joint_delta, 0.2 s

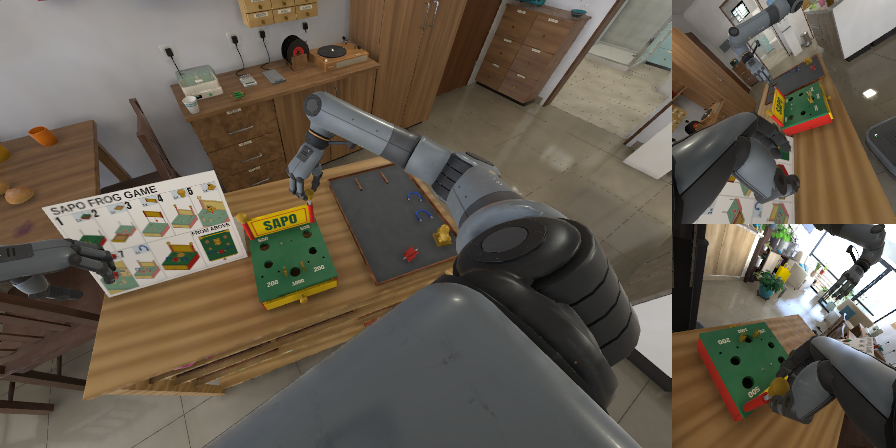R joints 39 53 -31 86 98 -87 -73, 564 -240 1082, 1 0 -100, -19 98 0, 20, tips 17 26 123, 25 65 125, 6 61 124, -14 43 56. L joints 31 75 -27 110 109 -71 -48, 515 256 1157, -2 0 -100, -17 98 0, 35, tips 17 -21 123, 26 -72 125, 6 -73 124, -15 -73 121. Torso joints 852. Base. Head -33 54. Camera 111 -40 1597, 49 -32 -81, -55 -84 0

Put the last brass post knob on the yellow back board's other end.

R502495497492497502495485t502516496i499491497m500493497r500500500 Lt500500500i500500500m500500500r500500500 B500500500 E500500
